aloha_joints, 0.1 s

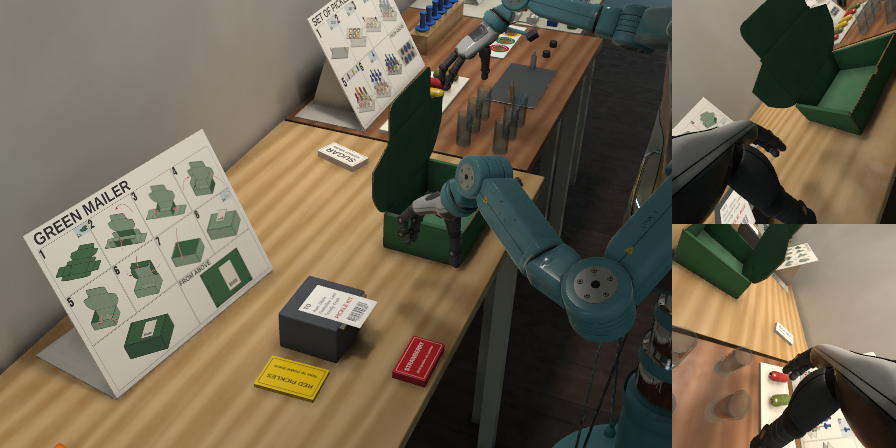R joints 39 59 -19 70 82 -66 -56, 531 -507 983, 14 -16 -98, 75 66 0, 91, tips 15 -7 124, 21 100 125, 4 99 125. L joints 45 51 -47 117 50 -69 23, 471 199 984, 0 0 -100, -87 50 0, 85, tips 15 4 125, 21 -96 126, 5 -97 126. Torso joints 372. Base. Camera 263 1510 1912, 23 -80 -55, -96 -28 0
[0.785, 0.891, -0.820, 2.043, 0.878, -1.198, 0.400, 0.89, 0.015, 0.004, 0.125, 0.021, -0.096, 0.126, 0.005, -0.097, 0.126, 0.683, 1.028, -0.332, 1.220, 1.425, -1.155, -0.984, 0.95, 0.015, -0.007, 0.124, 0.021, 0.100, 0.125, 0.004, 0.099, 0.125, 0.372, 0.000, 0.000, 0.000]

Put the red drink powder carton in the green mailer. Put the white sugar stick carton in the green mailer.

[0.785, 0.891, -0.820, 2.040, 0.880, -1.197, 0.398, 0.89, 0.015, 0.003, 0.125, 0.021, -0.097, 0.126, 0.005, -0.098, 0.126, 0.683, 1.028, -0.333, 1.222, 1.424, -1.155, -0.981, 0.95, 0.015, -0.007, 0.124, 0.021, 0.099, 0.126, 0.004, 0.100, 0.125, 0.372, 0.025, -0.005, 0.108]
